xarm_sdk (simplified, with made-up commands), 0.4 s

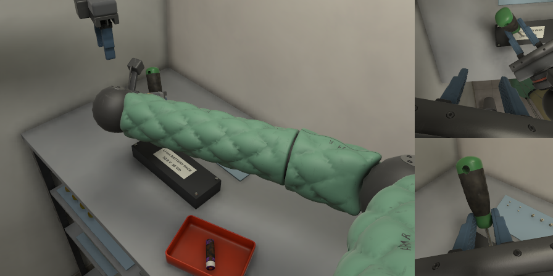R 904 -31 165, 84 -13 -52, 2 -96 27, 26. L 902 75 303, 0 0 -100, -82 -58 0, 52. Base. Camera 208 -237 698, 74 8 -67, 14 -99 4
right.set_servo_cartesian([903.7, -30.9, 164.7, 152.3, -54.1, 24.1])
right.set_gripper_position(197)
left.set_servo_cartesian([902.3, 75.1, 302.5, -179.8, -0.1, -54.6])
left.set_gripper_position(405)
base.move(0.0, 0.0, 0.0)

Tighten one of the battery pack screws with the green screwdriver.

right.set_servo_cartesian([881.8, 31.9, 181.9, 141.4, -80.2, 15.8])
right.set_gripper_position(2)
left.set_servo_cartesian([878.3, 55.5, 303.7, -179.7, 0.0, -31.3])
base.move(-0.1, 0.0, 0.0)
